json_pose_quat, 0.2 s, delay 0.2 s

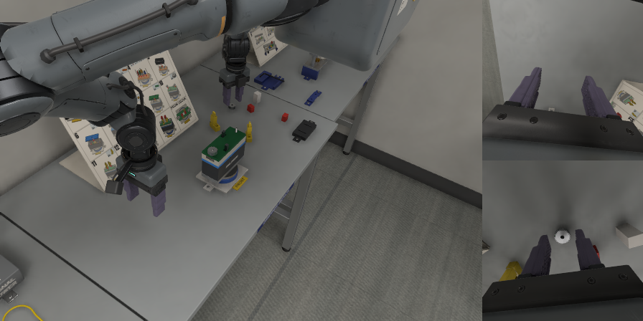R 405 -296 39, 1 0 -100, -38 -92 0, 40. L 243 312 173, 0 0 -100, 100 0 0, 65. Base. Camera -190 706 858, 34 -64 -69, -84 -54 8
{"right": {"position": [0.405, -0.296, 0.039], "rotation": [0.001, -0.981, 0.195, -0.004], "gripper": 0.040}, "left": {"position": [0.243, 0.312, 0.173], "rotation": [0.000, 0.706, 0.708, 0.000], "gripper": 0.065}, "base": [0.000, 0.000, 0.000]}

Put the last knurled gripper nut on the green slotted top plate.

{"right": {"position": [0.404, -0.295, 0.026]}}
